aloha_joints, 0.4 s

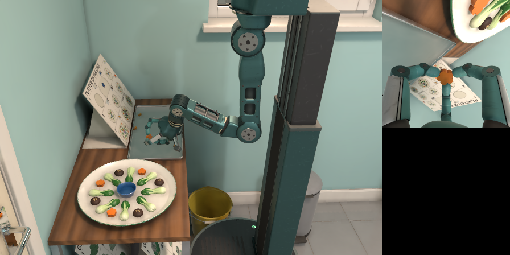R joints 8 -11 126 -18 -102 -15, 426 -101 89, 76 -23 -61, 65 25 72, 28, tips 0 -23 136, 19 11 136, -19 11 136. Torso joints 690. Base. Camera 300 1148 935, -3 -84 -54, -100 3 1
[0.140, -0.200, 2.201, -0.318, -1.772, -0.256, 0.19, 0.000, -0.023, 0.136, 0.019, 0.011, 0.136, -0.019, 0.011, 0.136, 0.690, 0.000, 0.000, 0.000]

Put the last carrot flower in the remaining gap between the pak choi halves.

[0.153, -0.223, 2.250, 0.163, -1.876, 0.146, 0.16, 0.000, -0.022, 0.135, 0.018, 0.009, 0.135, -0.018, 0.009, 0.136, 0.690, 0.000, 0.000, 0.000]
